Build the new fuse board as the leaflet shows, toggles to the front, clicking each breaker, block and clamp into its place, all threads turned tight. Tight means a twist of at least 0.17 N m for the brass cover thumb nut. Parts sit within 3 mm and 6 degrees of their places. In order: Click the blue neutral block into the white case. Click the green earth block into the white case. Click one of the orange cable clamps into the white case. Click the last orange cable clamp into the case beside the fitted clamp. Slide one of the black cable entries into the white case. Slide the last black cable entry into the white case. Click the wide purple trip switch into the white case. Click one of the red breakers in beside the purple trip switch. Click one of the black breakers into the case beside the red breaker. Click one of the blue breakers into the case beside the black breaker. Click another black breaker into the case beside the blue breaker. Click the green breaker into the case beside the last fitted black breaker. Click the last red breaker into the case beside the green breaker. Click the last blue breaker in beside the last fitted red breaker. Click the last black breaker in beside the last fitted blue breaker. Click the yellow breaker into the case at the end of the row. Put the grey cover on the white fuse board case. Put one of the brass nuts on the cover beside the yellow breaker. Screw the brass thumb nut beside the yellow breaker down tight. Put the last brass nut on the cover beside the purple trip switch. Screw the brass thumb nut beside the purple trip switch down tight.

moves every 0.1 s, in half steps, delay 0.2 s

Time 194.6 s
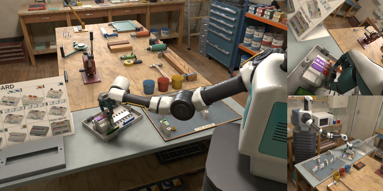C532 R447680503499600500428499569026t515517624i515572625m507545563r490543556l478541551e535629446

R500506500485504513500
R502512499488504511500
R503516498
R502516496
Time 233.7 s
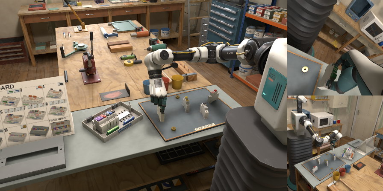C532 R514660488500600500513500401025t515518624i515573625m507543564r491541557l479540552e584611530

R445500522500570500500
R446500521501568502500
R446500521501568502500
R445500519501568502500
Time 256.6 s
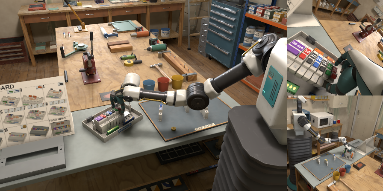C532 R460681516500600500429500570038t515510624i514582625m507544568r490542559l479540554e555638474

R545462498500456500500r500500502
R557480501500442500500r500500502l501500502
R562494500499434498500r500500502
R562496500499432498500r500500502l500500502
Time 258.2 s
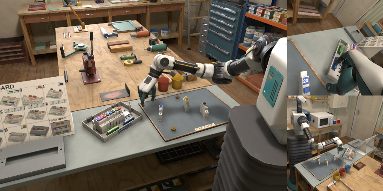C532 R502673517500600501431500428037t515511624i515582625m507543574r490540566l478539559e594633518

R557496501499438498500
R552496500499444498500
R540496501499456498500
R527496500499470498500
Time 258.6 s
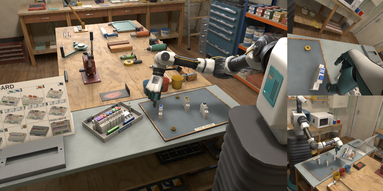C532 R514673517499600501468500405037t515511624i515582625m507543574r490540566l478539559e596628523

R514496500499484498500
hold
hold
hold
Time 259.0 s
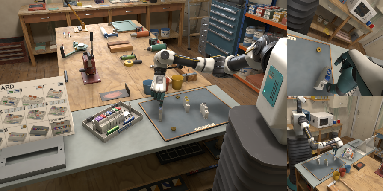C532 R518672517500600500487500401037t515511624i515582625m507543574r490540566l478539559e595627523

hold
R500510497
R500522497
R502534496
R500538497
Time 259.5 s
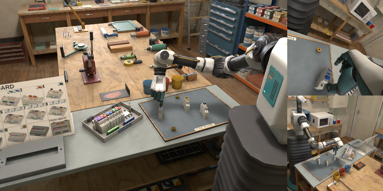C532 R518673517500600500486500401037t515511624i515582625m507543574r490540566l478539559e595627523

R500536497
R500526497501498502500
R502512499
R502502499
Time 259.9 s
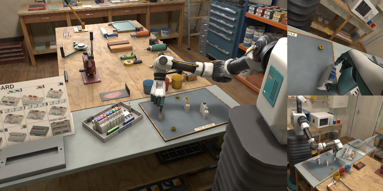C532 R518681517500600500486500401037t515511624i515582625m507543574r490540566l478539559e594631519

hold
hold
Rt501505500i500495500
hold
Rt500505500i500495500
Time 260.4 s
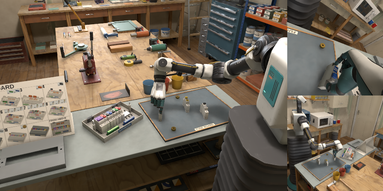C532 R518683517500600500487500401037t515511624i515582625m507543574r490540566l478539559e594632519

Rt500504500i500495500
Rt500503500
Rt500504500i500495500
Rt500502500i500497500
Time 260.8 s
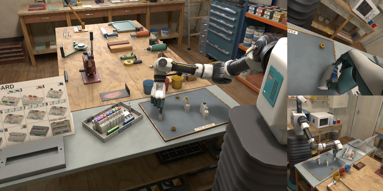C532 R518683517500600500487500401027t515517624i515575625m507543574r490540566l478539559e594632519

Rt501510499i501490499m500500498r500500498l501500499
Rt501517497i502484496m500500497r500500497l501500497
Rt501518496i502482496m500500497r500500497
R500486497t501520496i502481496m500500497r500500497l501500498
R500464497m500500497r500500497l500500498
R500434497i502481495m500500497r500500497l500500498
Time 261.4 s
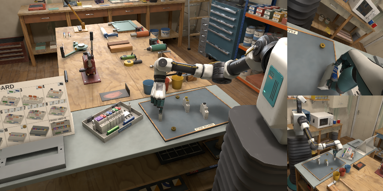C532 R518683517500600500487500401025t515519624i515573625m507543571r490540563l479540556e594632519

R502406499m500500497r500500497l500500498
R492400499500514500500
R474416498500534500500m500500497r500501498l500501498
R457446498500554500500
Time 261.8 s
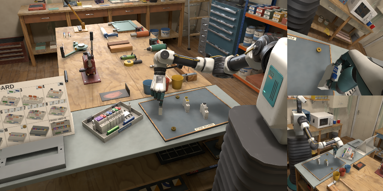C532 R518669517499600500487500401025t515519624i515573625m507543567r490540559l479540554e595627523

R446474499500566500500
R441492500500570500500i502481496m500501498r500501498l500501499
R440500498498570501500
R440500498500570503500
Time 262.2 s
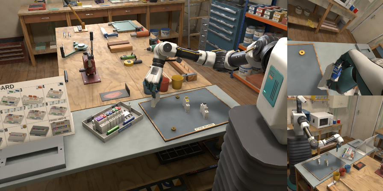C532 R509660518500600501451501413025t515519624i515573625m507543564r490541558l478541552e596621527

R441500500501570502500m500501500r499502499l500501499
R441498500501572502500
R438498500501572502500
R438500500501572502500
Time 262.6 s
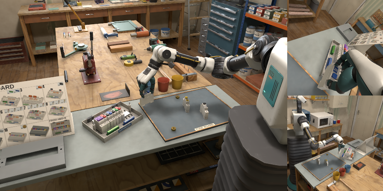C532 R498661518501600500416500445025t515519624i515573625m507545563r490542556l478542551e594627523

R441500500503572500500
R441500500503572500500
R441500500503572500500
R443500499503572500500
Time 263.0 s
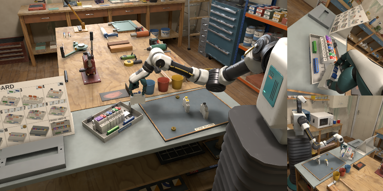C532 R485661519500600499400500491025t515519624i515573625m507545563r490543556l478542551e585638510

R443500499502572499500
R443498499502570499500
R444498498504566499500
R454498498504556499500
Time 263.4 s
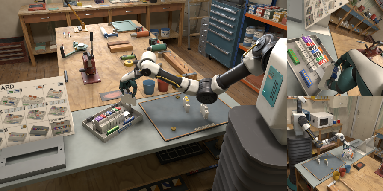C532 R474661519500600499408501539025t515519624i515573625m507545563r490543556l478542551e570642492

R468498496503542500500
R483496497502526499500
R493496497502512499500
hold
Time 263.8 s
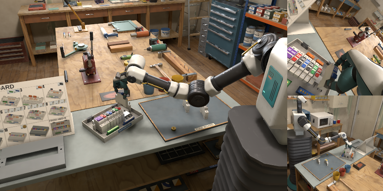C532 R465662519500600500427500568025t515519624i515573625m507545563r490543556l478542551e557638480

hold
hold
R502516499
R502540499501498502500
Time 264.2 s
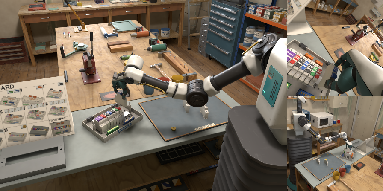C532 R464662520501600500429500571025t515519624i515573625m507545563r490543556l478542551e555636479

R502562499
R500568497
R502562496
R501548494
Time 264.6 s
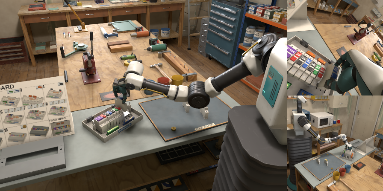C532 R464671520500600501428500570025t515519624i515573625m507545563r490543556l478542551e557638478

R502534496
R502528496
R503522498
R502522499
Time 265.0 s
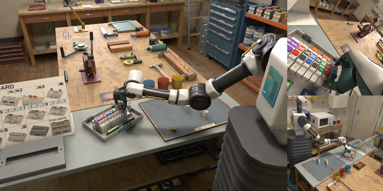C532 R464681519500600501428500570025t515519624i515573625m507545563r490543556l478542551e558640477

R503526498
R503532498
hold
hold
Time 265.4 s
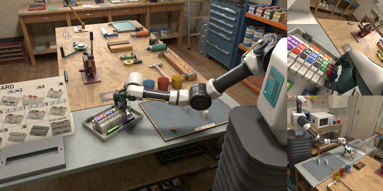C532 R464683519499600501428499570025t515519624i515573625m507545563r490543556l478542551e558640477

hold
R505514497
R505504497
R503496498
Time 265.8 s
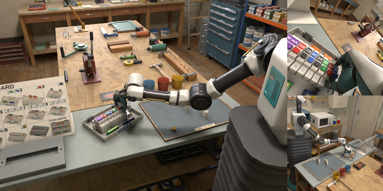C532 R464684520499600501429499570025t515519624i514573625m507545563r490543556l478542551e558640477

R502490496
hold
hold
hold
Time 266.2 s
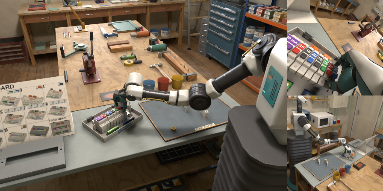C532 R464683520500600500429500570026t515519624i515573625m507545563r490543556l478542551e558640477

hold
Rt501510498i502490498
R503494498t500499500i500499500
R503496498t500498500i500502500
Rt500496500i500504500
Rt500492500i500508500m500499503r500499502l500499501
R502496499t500494500i500508500m500499507r501497503l501498505
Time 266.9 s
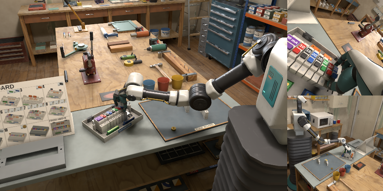C532 R464683519500600501428499570029t515517624i515576626m507545563r490543556l478542551e558640477

R502482499i500504500m500498507r500498506l500499503
R503466498500498500500m500500506r500499504l501498505
R517450496500486500500m499500504l500500503
R533450491500470500500m499500503r500500502l500500502
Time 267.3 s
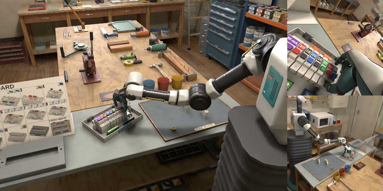C532 R464682519500600501428500570038t515511624i515583626m507543570r490540560l478541554e558640477

R551462489500452500500m500500502r500500502l500500502
R561480486500440500500r500500502
R567492484500434500500t500501500r500500502
R569494483499430498500r500500502l501500501
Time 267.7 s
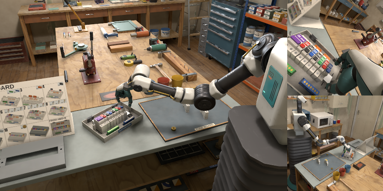C532 R470674518500600501414499551038t515510624i515583626m506544574r490540563l478540558e565644481

R566494483499430498500r500500502
R566494483497430500500l501499501
R566496483497432500500
R569494483497430500500
